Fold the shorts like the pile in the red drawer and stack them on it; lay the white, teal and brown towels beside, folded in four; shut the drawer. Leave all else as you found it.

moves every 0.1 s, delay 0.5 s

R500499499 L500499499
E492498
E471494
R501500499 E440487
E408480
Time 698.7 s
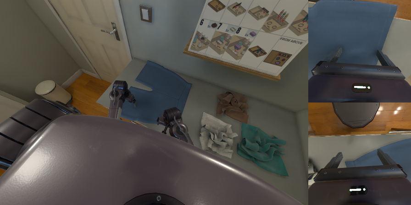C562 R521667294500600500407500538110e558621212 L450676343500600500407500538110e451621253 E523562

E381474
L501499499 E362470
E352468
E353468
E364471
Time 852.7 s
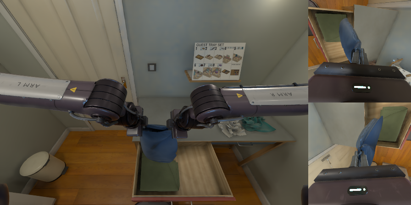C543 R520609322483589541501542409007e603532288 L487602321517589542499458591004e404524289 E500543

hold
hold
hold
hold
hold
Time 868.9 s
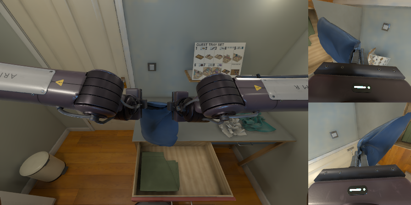C543 R520584339482563575500577436007e604526285 L486581338516563576499423564004e405514284 E500543

hold
hold
hold
hold
hold
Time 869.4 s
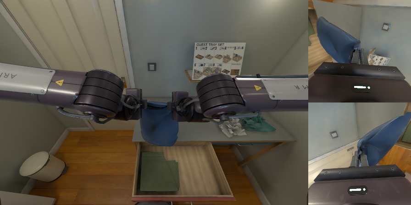C543 R520584339482563575500577436007e604526285 L486581338516563576499423564004e405514284 E500543

hold
hold
hold
hold
hold
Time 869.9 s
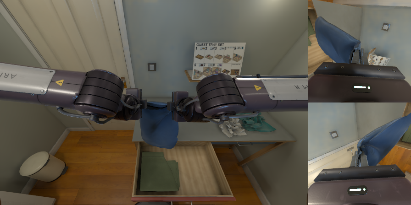C543 R520584339482563575500577436007e604526285 L486581338516563576499423564004e405514284 E500543

hold
hold
hold
hold
hold
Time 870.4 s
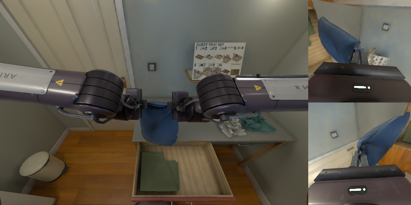C543 R520584339482563575500577436007e604526285 L486581338516563576499423564004e405514284 E500543

hold
hold
hold
hold
hold
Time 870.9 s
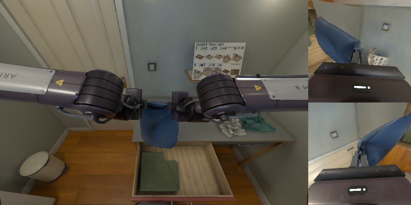C543 R520584339482563575500577436007e604526285 L486581338516563576499423564004e405514284 E500543

hold
hold
hold
hold
hold
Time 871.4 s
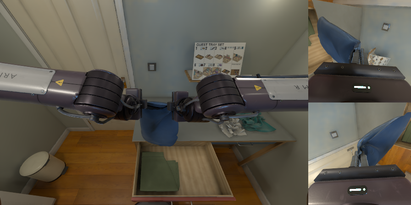C543 R520584339482563575500577436007e604526285 L486581338516563576499423564004e405514284 E500543

hold
hold
hold
hold
hold
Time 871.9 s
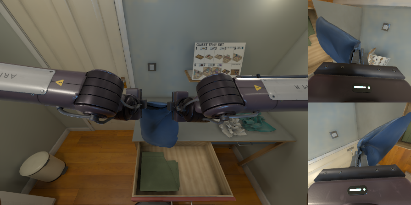C543 R520584339482563575500577436007e604526285 L486581338516563576499423564004e405514284 E500543

hold
hold
hold
hold
B505500500
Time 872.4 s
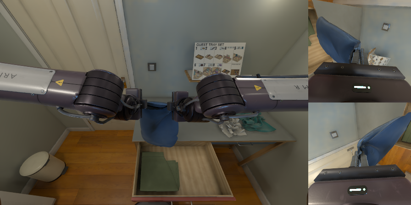C543 R520584339482563575500577436007e604526285 L486581338516563576499423564004e405514284 E500543

B514501500
B523503501
B530504501
B536504500
B541504500
B543504501
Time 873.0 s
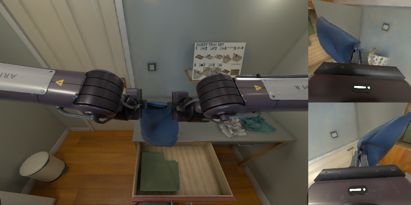C543 R520584339482563575500577436007e604526286 L486580339516563576499423564004e405514285 E500543

B543504501
B542505501
B539505501
B534504500
R499499497 B529503500
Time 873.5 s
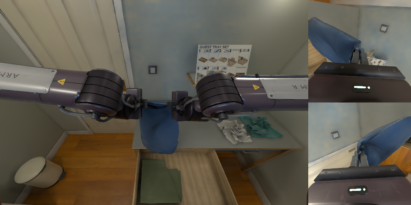C543 R520585340482564575500576435007e604526285 L486581339516563576499423564004e405515285 E500543

B522502500
B513501501
hold
hold
hold
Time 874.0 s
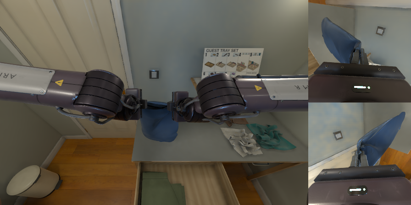C543 R520584338482563575500576436007e604526284 L486581338516563576499423564004e405514283 E500543

hold
hold
hold
hold
hold
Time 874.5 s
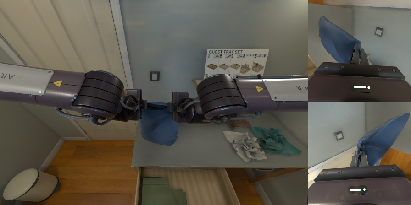C543 R520584338482563575501577436007e604525284 L486581337516563576500423564004e405514283 E500543

hold
hold
L500499498
hold
hold
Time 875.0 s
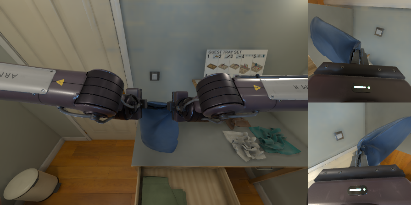C543 R520585339482564575500576435007e604526285 L486581339516563576499423564004e405514284 E500543

R501500513502500500500 L501500512502500500500
R502499525505500500500 L502499525505500500500
R503499531506500500500 L503499530505500500500
R503499531505500500500 L503499530505500500500
R503499529505500500500e502507501 L502499529506500500500e502507506
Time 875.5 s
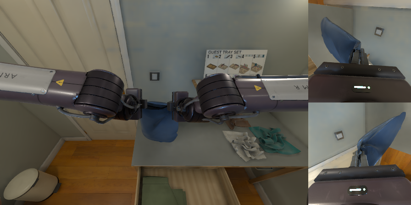C543 R520584339482563575500577436007e604526285 L486581339516563576499423564004e405514285 E500543

R503498528506500500500 L502499528506500500500e504506506
R502497528506500500500 L502498528506500500500e503508506
R502498528506500500500 L502499528505501500500e503508506
R502499528506500500500 L503499529505501499500
R502499529506500500500 L503499530506500499500
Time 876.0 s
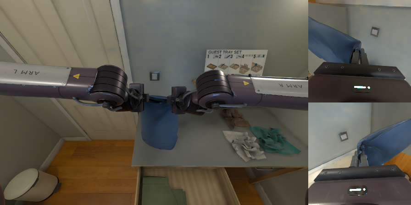C543 R521585352482558579501581441007e605531285 L487581352516558580500419559004e405518287 E500543

R502499529505500500500 L502499529506500500500
R502498528505500500500 L502498528505500500500e508505507
R502498528506500500500 L503499528505500500500e511504508
R503498528506500500500 L503498528506501500500e510506508
R502498528505500500500 L503498528506501499500e510507508
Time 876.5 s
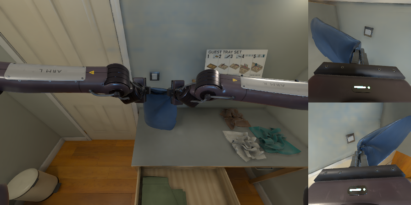C543 R522585369482550585500586449006e606534286 L489581369517550585500414551004e407522290 E500543

R502498528506500500500 L502499528505500499500e513507509
R502499528506500500500 L502499528505500500500e515508510
R502499527505500501500 L503500527505500500500e515508509
R501499519 L502499519504500500500
R500499509502500500500 L500500509
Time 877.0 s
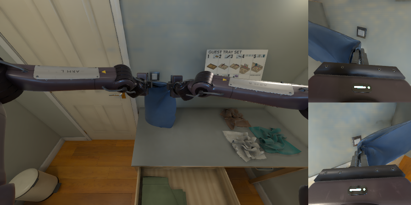C543 R524585386483542589501591458007e603537289 L490581386517541590500409542004e412525294 E500543

R499499504 L499500504
R499500504 L499499504
R499500505 L499500505
R499501506e491500506 L499501506
R500501507 L500502507
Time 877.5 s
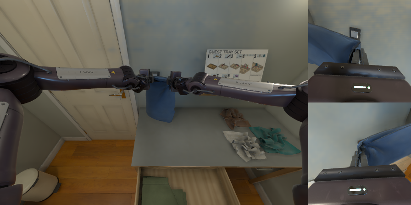C543 R525585401483534592500594465007e598539292 L492581401517534593500406534004e418528297 E500543

R500500506 L500501506
R500500502
hold
L499498497
hold
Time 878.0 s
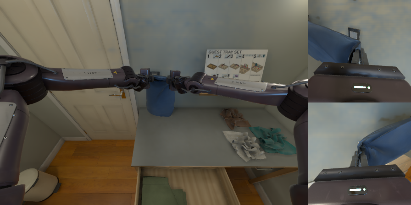C543 R524586406483533593500594466007e596540295 L491582406517533593500406534004e420529299 E500543

hold
hold
L499499499
R499498499
hold
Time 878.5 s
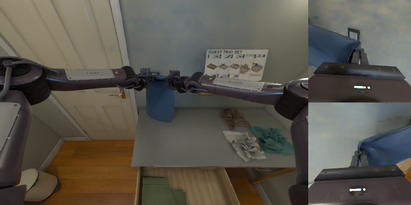C543 R524587407482533593500594466006e595540295 L492583407517533593500406534004e421530299 E500543

hold
R500498498
hold
hold
hold
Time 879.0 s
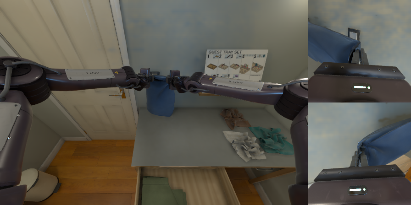C543 R524587408483533593500594466006e595540295 L491583408517533593500406534004e421530299 E500543

hold
L499499498
hold
hold
hold
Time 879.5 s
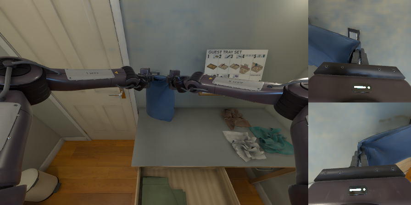C543 R525586408483533593500594466007e595540295 L491583408517533593500406534004e421530300 E500543

hold
hold
hold
hold
hold
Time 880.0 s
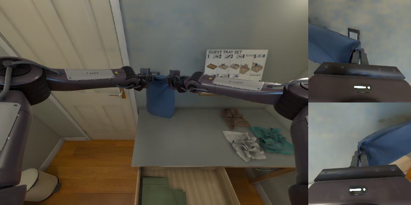C543 R525586408483533593500594466006e595540295 L491583408517533593500406534004e421530300 E500543

hold
hold
hold
hold
hold
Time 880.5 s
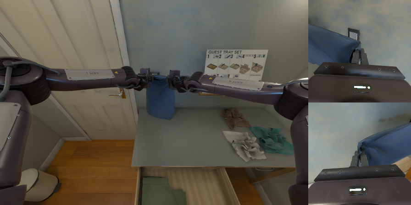C543 R525586408483533593500594466007e595540295 L491583408517533593500406534004e421530300 E500543

hold
hold
hold
hold
hold
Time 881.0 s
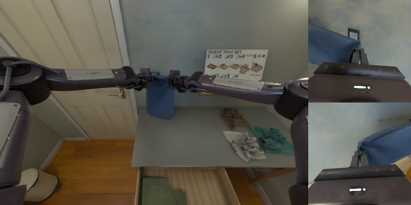C543 R525586408483533593500594466007e595540295 L491583408517533593500406534004e421530300 E500543

hold
hold
hold
hold
hold
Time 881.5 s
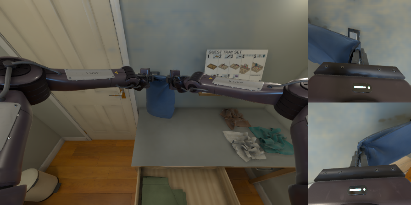C543 R525586408483533593500594466006e595540295 L491583408517533593500406534004e421530300 E500543

hold
hold
hold
hold
hold
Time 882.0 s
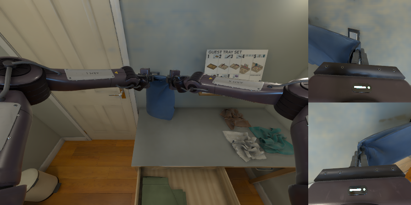C543 R525586408483533593500594466007e595540295 L491583408517533593500406534004e421530300 E500543

hold
hold
hold
hold
hold
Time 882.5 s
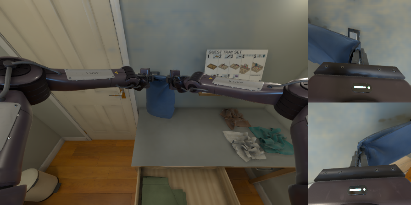C543 R525586408483533593500594466006e595540295 L491583408517533593500406534004e421530300 E500543

hold
hold
hold
hold
hold
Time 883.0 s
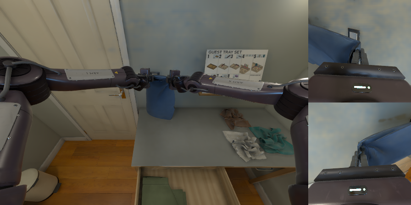C543 R525586408483533593500594466007e595540295 L491583408517533593500406534004e421530300 E500543

hold
hold
R500508497499500500500 L499508497499500500500
R500518496498500500500 L499518496498500500500
R499523496498500500500 L499522496498500500500
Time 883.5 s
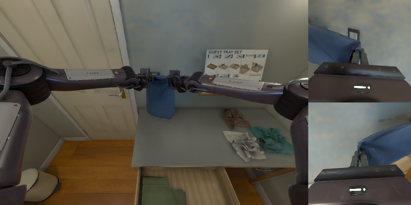C543 R525586408483533593500594466006e595540295 L491583408517533593500406534004e421530300 E500543

R499522494498500500500 L499522495498500500500e505508503
R500520488497500500500 L499520488497500500500e503505502
R500518481496500500500 L500518481496501500500
R500516477496500500500e502503500 L499517477496500500500
R500517477496500500500e502502499 L499517477496500500500
